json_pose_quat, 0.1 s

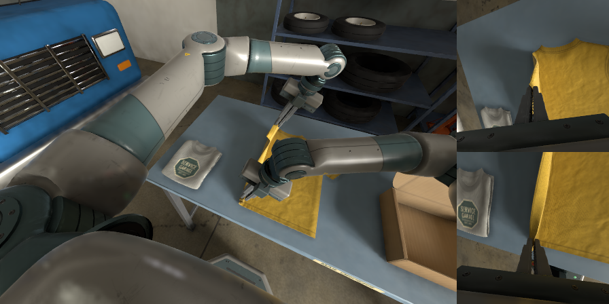R 371 83 56, 0 31 -95, 0 -95 -31, 5. L 684 69 132, 0 31 -95, 0 -95 -31, 3. Base. Head 25 50. Camera 126 31 576, 58 27 -77, 42 -91 0
{"right": {"position": [0.371, 0.083, 0.056], "rotation": [0.157, -0.988, 0.001, 0.000], "gripper": 0.005}, "left": {"position": [0.684, 0.069, 0.132], "rotation": [0.158, -0.987, 0.000, 0.001], "gripper": 0.003}, "base": [0.000, 0.000, 0.000], "head": [0.438, 0.874]}

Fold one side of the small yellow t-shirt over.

{"right": {"position": [0.371, 0.084, 0.055], "rotation": [0.157, -0.988, 0.001, 0.001], "gripper": 0.001}, "left": {"position": [0.684, 0.070, 0.131], "rotation": [0.159, -0.987, 0.001, 0.001], "gripper": 0.002}}
